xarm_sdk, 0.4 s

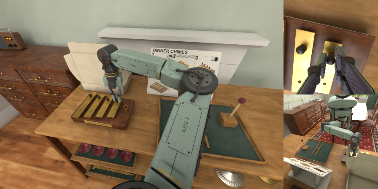R 739 63 90, 1 0 -100, -12 -99 0, 15. Base. Camera 240 -11 531, 75 -10 -65, -13 -99 0
arm.set_servo_cartesian([739.5, 62.6, 90.0, -179.9, -0.5, -6.8])
arm.set_gripper_position(104)
base.move(0.0, 0.0, 0.0)

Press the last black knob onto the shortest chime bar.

arm.set_servo_cartesian([739.3, 62.9, 72.0, -179.8, -0.5, -6.8])
arm.set_gripper_position(48)
base.move(-0.1, -0.1, 0.0)
